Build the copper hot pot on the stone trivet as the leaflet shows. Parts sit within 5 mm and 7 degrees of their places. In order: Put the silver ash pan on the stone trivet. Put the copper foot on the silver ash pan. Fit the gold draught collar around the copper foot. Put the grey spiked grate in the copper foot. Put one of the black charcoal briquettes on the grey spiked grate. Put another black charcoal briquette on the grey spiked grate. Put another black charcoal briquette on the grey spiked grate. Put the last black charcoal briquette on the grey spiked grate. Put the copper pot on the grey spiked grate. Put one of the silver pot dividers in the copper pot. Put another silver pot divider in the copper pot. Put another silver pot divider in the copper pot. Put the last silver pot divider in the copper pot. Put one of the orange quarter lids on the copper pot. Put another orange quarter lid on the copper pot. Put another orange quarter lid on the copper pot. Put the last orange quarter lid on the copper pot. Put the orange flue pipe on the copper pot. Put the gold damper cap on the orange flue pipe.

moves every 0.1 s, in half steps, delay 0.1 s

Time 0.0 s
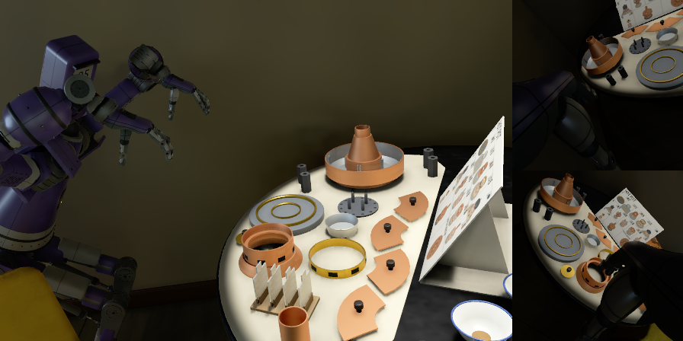C524 R419602519500600500600500508096t515488623i521606624m504606625r487607622e331582490 L433605617500600500400500492096t515512623i521394624m504394625r487393622e387582683

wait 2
Li501500500r500511501
Li502500500m501500500r500542494
Li502500500m502500500r502564467
Lr503552448
Lr503525455
Li501500500r501503475
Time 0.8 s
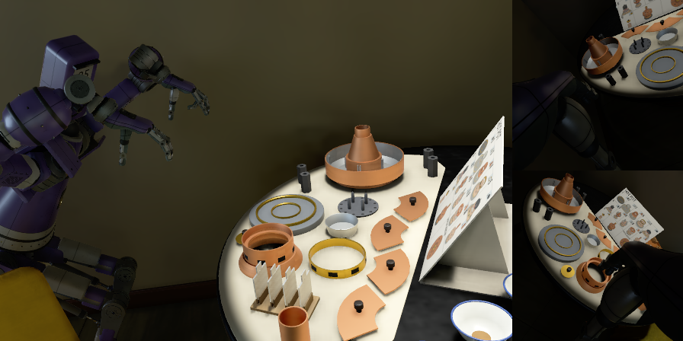C524 R419602519500600500600500508096t515488623i521606624m504606625r487607622e331582490 L433605617500600500400500492096t515512623i523394624m506394625r490460582e387582683

Lr500500492
Lr500499496
hold
Ri501500500r500489501
Ri502500500m501500500r500458494
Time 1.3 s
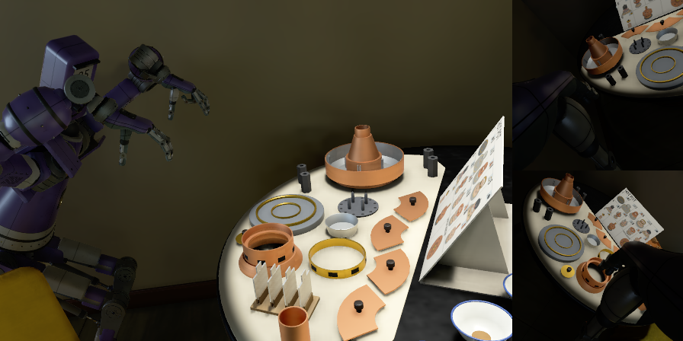C524 R419602519500600500600500508096t515488623i521606624m504606625r487604622e331582490 L433605617500600500400500492096t515512623i524395624m506394625r490460566e387582683

Rm502500500r502436467
Rm502500500r503448447
Ri501500500r502477457
Rr501496478
Rr500499493
